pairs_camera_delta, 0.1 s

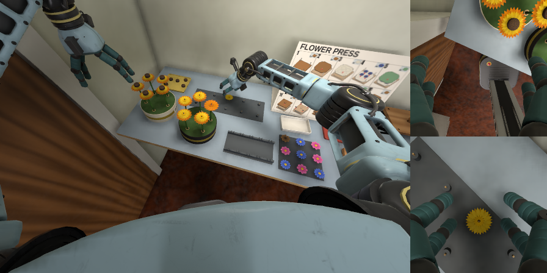R 123 -251 709, -26 5 96, 87 -42 26, 58, tips 19 -37 131, 19 37 131, -19 37 131, -19 -37 131. L -299 -183 420, 0 51 86, 99 -12 7, 112, tips 19 66 131, 19 -66 131, -19 -66 131, -19 66 131. Base. Camera 550, 0 -51 -86

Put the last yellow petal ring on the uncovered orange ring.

R: position x=+0 y=+1 z=+2 grip=-1 thumb thumb_x=+0 thumb_y=+0 thumb_z=+0 index index_x=+0 index_y=+0 index_z=+0 middle middle_x=+0 middle_y=+0 middle_z=+0 ring ring_x=+0 ring_y=+0 ring_z=+0 | L: position x=+0 y=+0 z=+0
